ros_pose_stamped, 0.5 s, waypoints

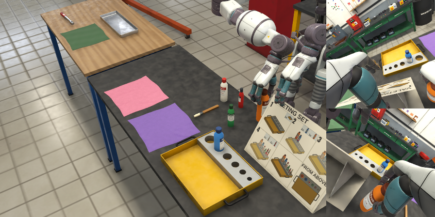R 712 142 206, 1 1 -100, 98 -17 0, 41, tips 22 24 153, 30 88 155, 5 85 155. L 757 289 336, -3 -2 -100, -100 1 3, 119, tips 22 14 152, 30 -130 154, 6 -130 154. Base. Camera 1908 892 1288, -49 -61 -63, -73 68 -9
right_pose: {position: {x: 0.7122, y: 0.1418, z: 0.2064}, orientation: {x: -0.766, y: -0.642, z: -0.005, w: 0.001}}
right_gripper: {position: 0.0415}
right_thumb: {thumb_x: 0.0219, thumb_y: 0.0245, thumb_z: 0.1532}
right_index: {index_x: 0.0297, index_y: 0.0880, index_z: 0.1548}
right_middle: {middle_x: 0.0053, middle_y: 0.0847, middle_z: 0.1546}
left_pose: {position: {x: 0.7572, y: 0.2887, z: 0.3364}, orientation: {x: 0.705, y: -0.709, z: -0.007, w: 0.018}}
left_gripper: {position: 0.1190}
left_thumb: {thumb_x: 0.0215, thumb_y: 0.0136, thumb_z: 0.1519}
left_index: {index_x: 0.0299, index_y: -0.1296, index_z: 0.1536}
left_middle: {middle_x: 0.0058, middle_y: -0.1301, middle_z: 0.1545}
base: {forward: 0.0000, left: 0.0000, turn_left: 0.000}

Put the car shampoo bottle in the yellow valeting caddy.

right_pose: {position: {x: 0.7088, y: 0.1434, z: 0.2194}, orientation: {x: -0.766, y: -0.642, z: -0.002, w: 0.002}}
right_gripper: {position: 0.0270}
right_thumb: {thumb_x: 0.0245, thumb_y: 0.0560, thumb_z: 0.1450}
right_index: {index_x: 0.0292, index_y: 0.0670, index_z: 0.1496}
right_middle: {middle_x: 0.0060, middle_y: 0.0730, middle_z: 0.1507}
left_pose: {position: {x: 0.7570, y: 0.2887, z: 0.3341}, orientation: {x: 0.705, y: -0.709, z: -0.008, w: 0.018}}
